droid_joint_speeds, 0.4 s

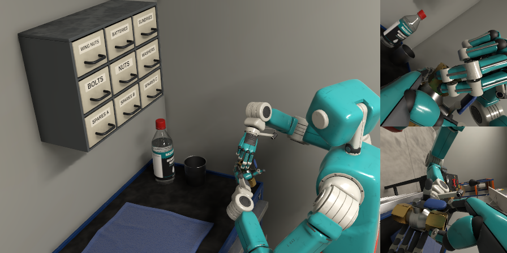R joints 76 38 -48 106 103 -81 -48, 325 -34 224, 29 19 -94, -31 95 10, 20, tips 10 16 82, 17 46 83, 5 47 83, -6 27 38, -14 26 34. L joints 31 24 -40 109 108 -31 49, 308 -65 207, -38 -86 34, -87 46 18, 63, tips 15 25 69, 13 -88 70, 2 -87 71, -8 -88 68, -21 -83 54. Torso joints 483. Camera -73 1053 945, 41 -79 -46, -89 -44 -4

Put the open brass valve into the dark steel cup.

[0.00, 0.00, 0.00, 0.00, 0.00, 0.00, 0.00, 0.91, 0.003, 0.001, 0.000, 0.000, 0.000, 0.000, 0.000, 0.000, 0.000, 0.000, 0.000, 0.000, -0.001, 0.002, -0.002, -0.07, 0.04, 0.12, -0.02, 0.13, -0.12, -0.13, 0.00, -0.006, -0.001, 0.002, 0.000, 0.000, 0.000, 0.000, 0.000, 0.000, 0.000, 0.000, 0.000, 0.000, 0.000, 0.000, 0.000]
